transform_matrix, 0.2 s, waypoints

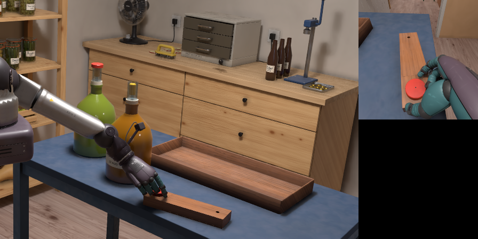R 604 35 846, 57 0 -82, 0 -100 0, 39, tips 15 10 125, 15 84 125, 7 44 74, -10 40 66, -22 39 59. Camera -356 -1264 1589, 59 75 -30, 80 -60 8
matrix: 0.824 -0.002 0.566 0.604 0.000 -1.000 -0.004 0.035 0.566 0.003 -0.824 0.846; gripper: 0.039; thumb: 0.015 0.010 0.125; index: 0.015 0.084 0.125; middle: 0.007 0.044 0.074; ring: -0.010 0.040 0.066; little: -0.022 0.039 0.059

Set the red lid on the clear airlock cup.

matrix: 0.824 0.008 0.567 0.603 0.008 -1.000 0.003 0.035 0.567 0.002 -0.824 0.846; gripper: 0.028; thumb: 0.015 0.017 0.125; index: 0.015 0.075 0.126; middle: 0.007 0.044 0.073; little: -0.021 0.040 0.059
